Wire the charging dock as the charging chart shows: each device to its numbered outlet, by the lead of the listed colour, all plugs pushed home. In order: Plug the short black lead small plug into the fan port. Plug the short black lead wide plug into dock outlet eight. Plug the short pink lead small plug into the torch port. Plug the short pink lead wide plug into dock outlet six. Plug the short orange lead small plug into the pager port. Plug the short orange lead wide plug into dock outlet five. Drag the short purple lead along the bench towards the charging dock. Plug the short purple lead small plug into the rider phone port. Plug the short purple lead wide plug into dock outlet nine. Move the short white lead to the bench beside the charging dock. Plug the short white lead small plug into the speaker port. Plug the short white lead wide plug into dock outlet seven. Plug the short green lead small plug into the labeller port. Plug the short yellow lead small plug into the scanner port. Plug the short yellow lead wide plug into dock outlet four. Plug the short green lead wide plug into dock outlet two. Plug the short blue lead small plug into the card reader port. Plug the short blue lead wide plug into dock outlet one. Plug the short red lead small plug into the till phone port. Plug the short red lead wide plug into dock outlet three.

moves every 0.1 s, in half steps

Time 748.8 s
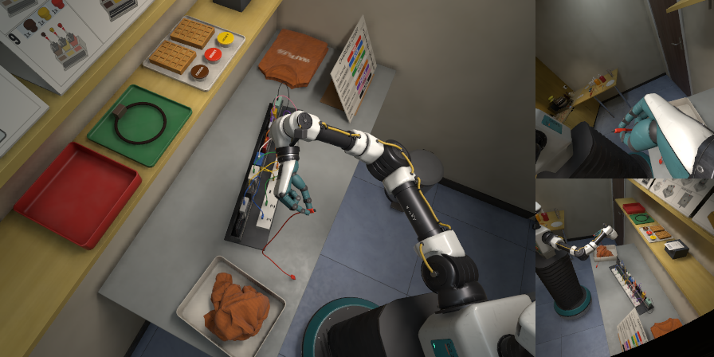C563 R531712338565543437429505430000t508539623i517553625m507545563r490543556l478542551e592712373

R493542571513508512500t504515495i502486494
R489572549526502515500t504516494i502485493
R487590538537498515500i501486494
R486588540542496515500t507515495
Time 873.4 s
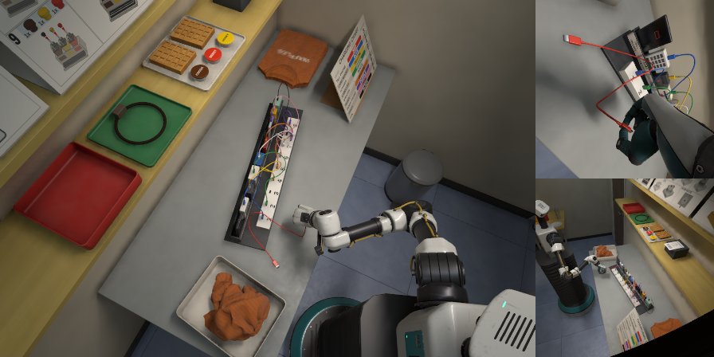C563 R546817367531588535406523525000t518536607i519554608m507545564r490542557l478541552e633770353

hold
hold
hold
R499500496
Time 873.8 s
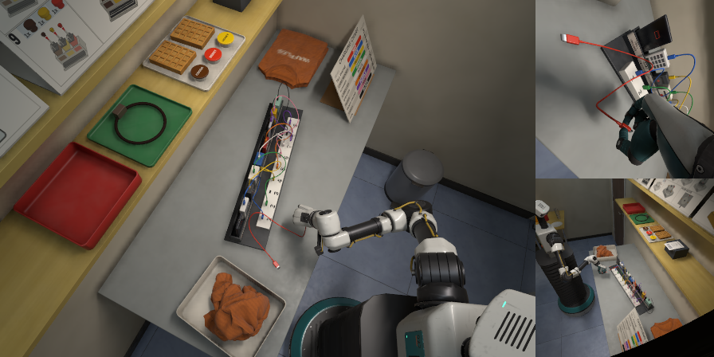C563 R546817367531588535406523525000t518536607i519554607m507545565r490542557l478541552e633770353

hold
hold
hold
hold
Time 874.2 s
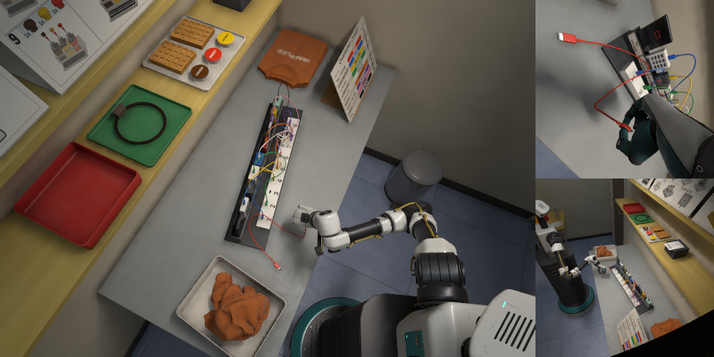C563 R546817367531588535406523525000t518536607i519554607m507545565r490542557l478541552e633771352

hold
hold
hold
hold
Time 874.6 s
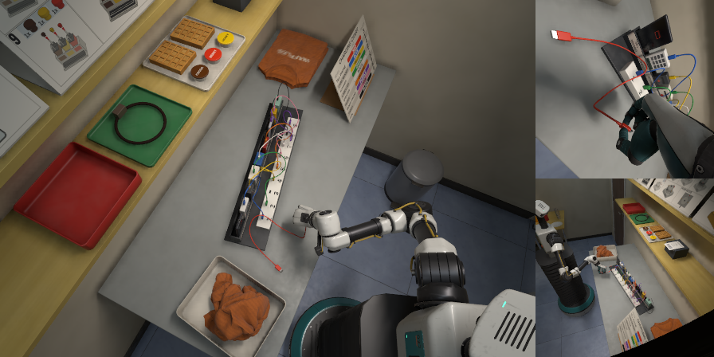C563 R546817367531588535406523525000t518536607i519554607m507545565r490542557l478541552e633771353

hold
hold
Rt501504498i500497499r500500501l500499501
hold
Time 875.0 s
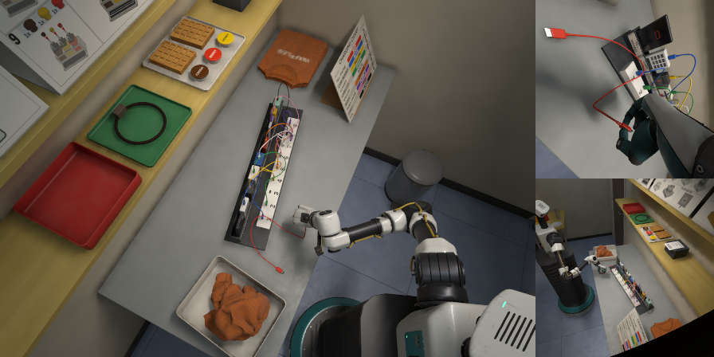C563 R546817367531588535406523525000t518536607i519554607m507545565r490542558l478541552e633771353

hold
hold
hold
hold
